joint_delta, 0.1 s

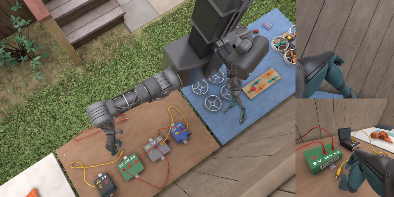R joints 4 104 -97 106 115 48 40, 151 -618 38, 37 26 -89, 54 -84 -2, 10, tips 18 29 107, 17 65 108, 7 43 74, -10 40 66. L joints -42 29 -15 134 -49 -4 119, 351 98 191, 44 -80 -40, -89 -32 -34, 96, tips 15 12 123, 21 -106 124, 4 -106 125, -13 -107 122. Torso joints 441. Base. Camera 333 -471 1530, -25 13 -96, 50 87 -2

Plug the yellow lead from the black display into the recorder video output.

R501487501490503502496501t500499500i500500500m500500500r500500500 B500500500
